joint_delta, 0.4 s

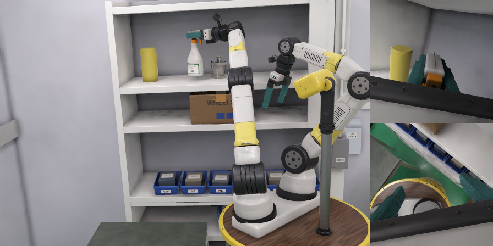R joints -9 -40 1 114 -9 89 1, 261 -202 1301, 31 3 -95, 10 -99 0, 110. L joints -50 31 -5 41 -77 61 61, 713 -124 1598, 97 22 -4, 22 -98 0, 24. Camera -943 1264 1709, 76 -60 -25, -63 -77 -6

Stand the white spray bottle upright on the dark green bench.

R500501500499500500500500 L467427458587457583536476
